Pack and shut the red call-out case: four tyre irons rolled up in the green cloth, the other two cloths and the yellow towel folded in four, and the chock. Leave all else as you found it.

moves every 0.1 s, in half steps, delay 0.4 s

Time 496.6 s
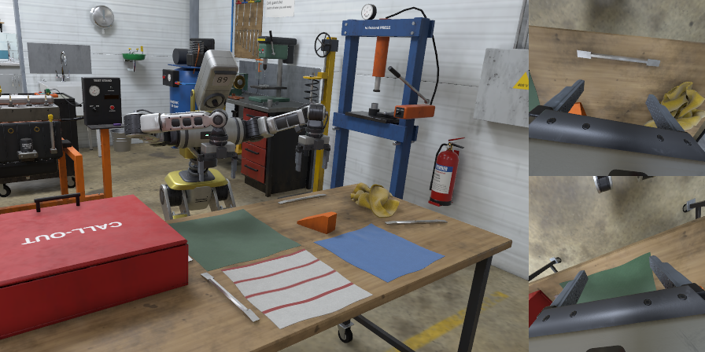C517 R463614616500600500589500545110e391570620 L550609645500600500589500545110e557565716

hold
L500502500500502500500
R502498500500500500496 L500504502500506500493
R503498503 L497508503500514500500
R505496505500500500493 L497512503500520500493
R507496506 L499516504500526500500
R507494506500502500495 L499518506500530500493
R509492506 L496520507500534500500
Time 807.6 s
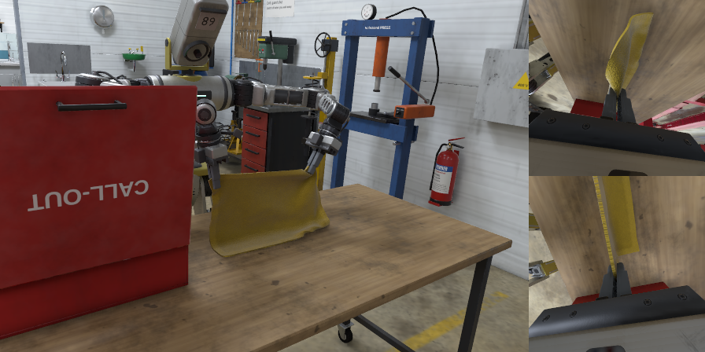C517 R469597539515598510557500418003e390532528 L539597589459587471557500418005e554544675

R479522532 L479522532
R477522532 L479520530
R478524528 L479524530
R480522524 L484522527
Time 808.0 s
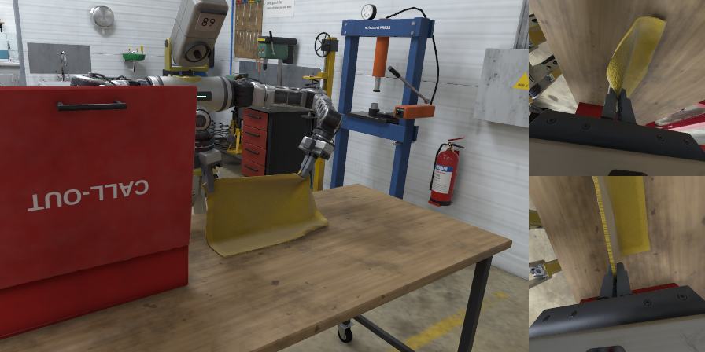C517 R463603547515598510557500418003e386533528 L534603597459587471557500418005e552546684

R486516519 L488516520
R491508514 L491510514
R496504507
hold
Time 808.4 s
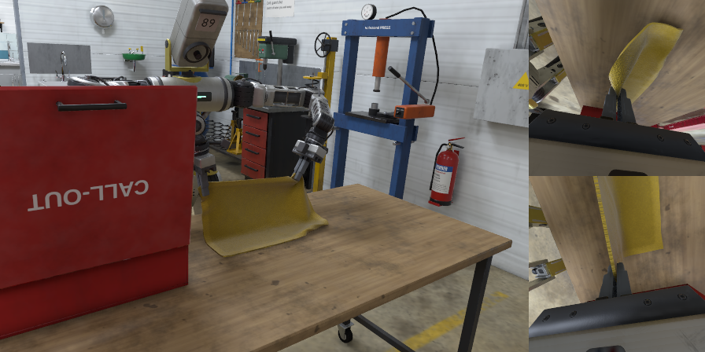C517 R459608553515598510557500418003e384535528 L530607603459587471557500418005e550546689

hold
L500500500
hold
hold
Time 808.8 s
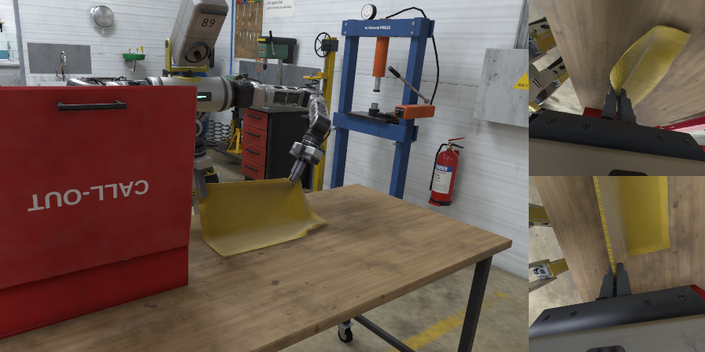C517 R457609555515598510557500418003e383536528 L528609605459587471557500418005e549546691

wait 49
R495500505 L497502505
R490502510 L493502513
R486504519 L488504520
R482506527 L482506525
R480508526 L482506529
R480506526 L482506527
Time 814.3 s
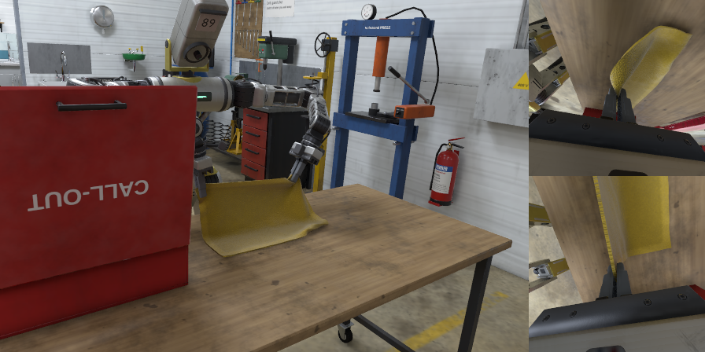C517 R457609556515598510557500418003e383536528 L528609606459587471557500418005e549546692

R485504521 L485504521
R489504514 L490504516
R494502507 L494502509
hold
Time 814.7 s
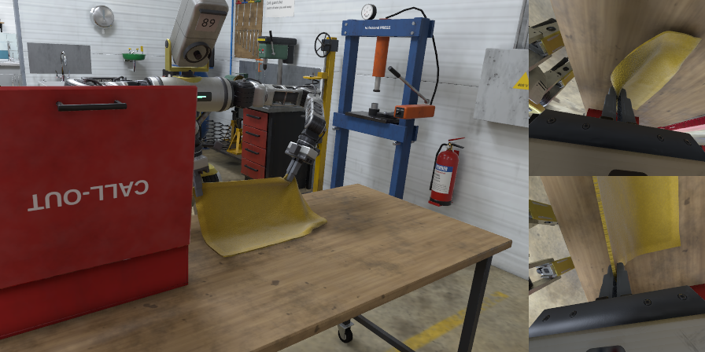C517 R453611561515598510557500418003e381537528 L524610611459587471557500418005e547545696

hold
L502500500
hold
hold
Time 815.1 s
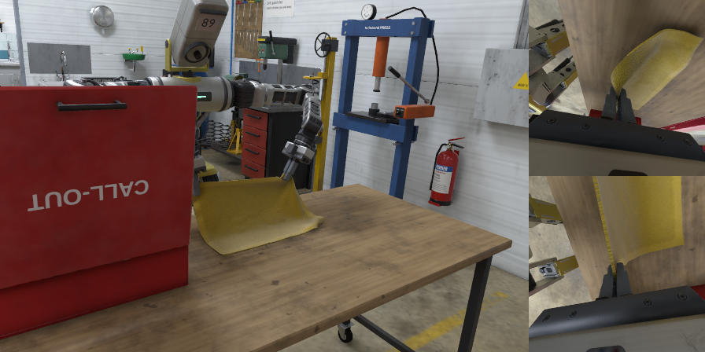C517 R451611564514598510557500418003e381537528 L522611614459587471557500418005e546545699

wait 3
R497502503 L497500505
R494502509 L491502512
R488502516 L488504520
R486502519e500498502 L484504525
R483504521e500498502 L480504528
R485504521e496498499 L480502528
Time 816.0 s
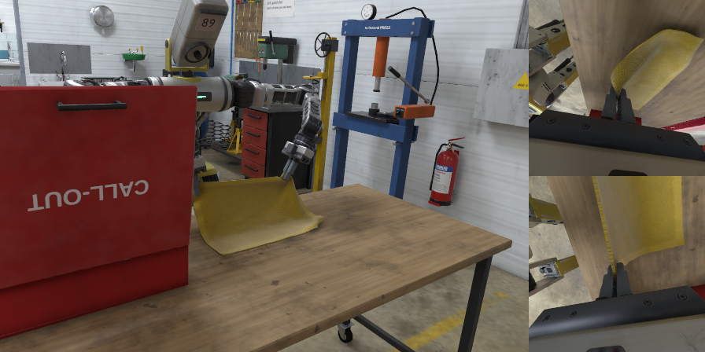C517 R451611565515598510557500418003e381537528 L521611615459587471557500418005e545545700

R488502518 L485502521
R491502512 L491502514
L496502509
L499500504
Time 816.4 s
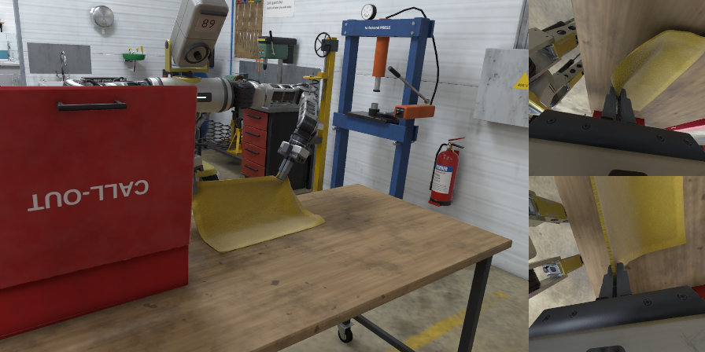C517 R448612569515598510557500418003e380537528 L517612620459587471557500418005e542544705

hold
R500500500
hold
hold
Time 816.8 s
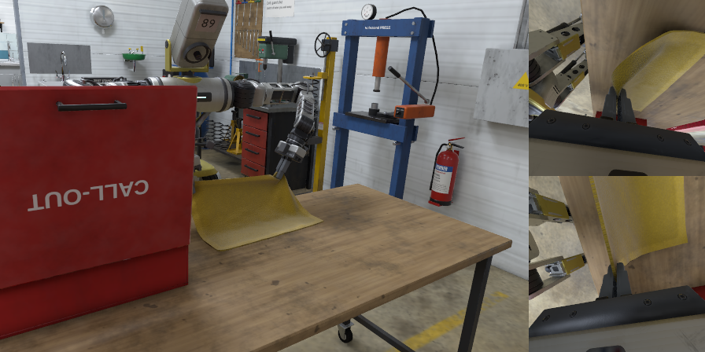C517 R446612571514598510557500418003e380537528 L516612623459587471557500418005e541543707

R503500495 L505502495
R508502490 L510502490502500500500
R516506481502500500500 L516504481
R522508472503500503500 L524506472503498503500
R528508463503500503500 L530508465
R531510458 L533510460503498503500
R531512458502498500500 L535512460506498501500
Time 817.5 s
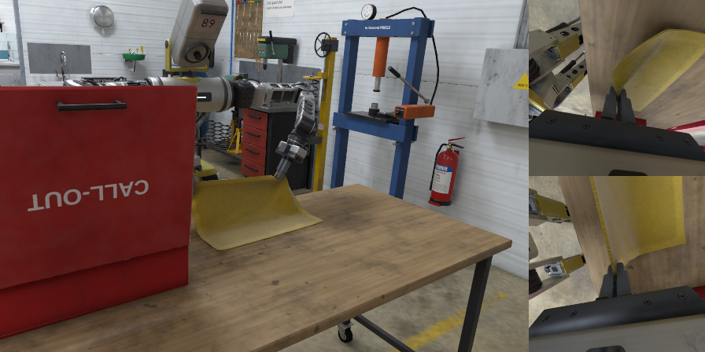C517 R448613569514598510557500418003e381538528 L517612621459587472557501418005e543544705

R531514460503498503500 L535514462506498501500
R531516462 L532516464503498503500e520502455
R530518463502500500500 L530518463503498503500e516504454
R526520465504500501500 L532518466504498501500e513510458
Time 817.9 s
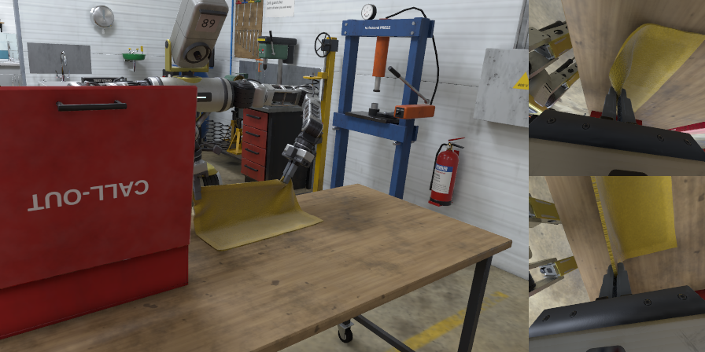C517 R454615561513598512558503419003e384539528 L524614613457586474558504418005e548546695

R523524468503498503500 L527524471504498501500e510512461
R522526472 L526524473504498501500e509508465
R522528474502500500500e524514501 L523526476503498503500e505506478
R520528474502500500500 L523528478503498503500e506514464
